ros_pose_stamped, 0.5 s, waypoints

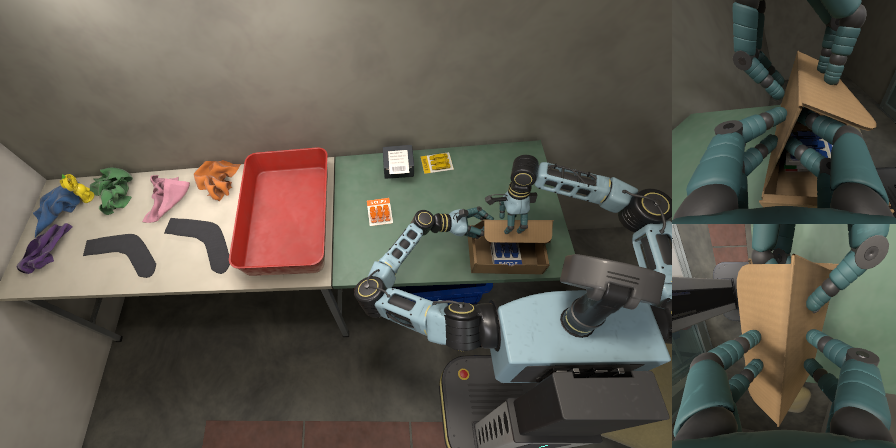R 458 20 203, -16 -1 -99, 99 2 -16, 46, tips 19 -31 131, 19 31 131, -19 31 131, -19 -32 131. L 483 78 166, 6 -98 -21, -99 -3 -15, 5, tips 18 17 131, 19 -4 127, -19 -14 131, -19 6 128. Base. Camera -209 392 1390, 50 13 -85, 1 -99 -15
right_pose: {position: {x: 0.4583, y: 0.0201, z: 0.2028}, orientation: {x: -0.697, y: -0.712, z: 0.060, w: 0.056}}
right_gripper: {position: 0.0460}
right_thumb: {thumb_x: 0.0187, thumb_y: -0.0312, thumb_z: 0.1309}
right_index: {index_x: 0.0186, index_y: 0.0310, index_z: 0.1312}
right_middle: {middle_x: -0.0186, middle_y: 0.0309, middle_z: 0.1311}
right_ring: {ring_x: -0.0186, ring_y: -0.0321, ring_z: 0.1311}
left_pose: {position: {x: 0.4828, y: 0.0777, z: 0.1665}, orientation: {x: 0.523, y: -0.575, z: 0.490, w: 0.395}}
left_gripper: {position: 0.0053}
left_thumb: {thumb_x: 0.0178, thumb_y: 0.0173, thumb_z: 0.1307}
left_index: {index_x: 0.0186, index_y: -0.0042, index_z: 0.1272}
left_middle: {middle_x: -0.0186, middle_y: -0.0136, middle_z: 0.1307}
left_ring: {ring_x: -0.0186, ring_y: 0.0063, ring_z: 0.1280}
base: {forward: 0.0000, left: 0.0000, turn_left: 0.000}

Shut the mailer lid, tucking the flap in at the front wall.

right_pose: {position: {x: 0.4590, y: 0.0198, z: 0.2006}, orientation: {x: -0.697, y: -0.712, z: 0.058, w: 0.055}}
right_gripper: {position: 0.0462}
right_thumb: {thumb_x: 0.0187, thumb_y: -0.0299, thumb_z: 0.1309}
right_index: {index_x: 0.0186, index_y: 0.0314, index_z: 0.1312}
right_middle: {middle_x: -0.0186, middle_y: 0.0313, middle_z: 0.1312}
right_ring: {ring_x: -0.0186, ring_y: -0.0330, ring_z: 0.1316}
left_pose: {position: {x: 0.4780, y: 0.0806, z: 0.1609}, orientation: {x: 0.478, y: -0.608, z: 0.508, w: 0.379}}
left_gripper: {position: 0.0576}
left_thumb: {thumb_x: 0.0187, thumb_y: 0.0416, thumb_z: 0.1308}
left_index: {index_x: 0.0186, index_y: -0.0384, index_z: 0.1306}
left_middle: {middle_x: -0.0186, middle_y: -0.0358, middle_z: 0.1309}
left_ring: {ring_x: -0.0186, ring_y: 0.0380, ring_z: 0.1301}
base: {forward: 0.0000, left: -0.0005, turn_left: 0.000}
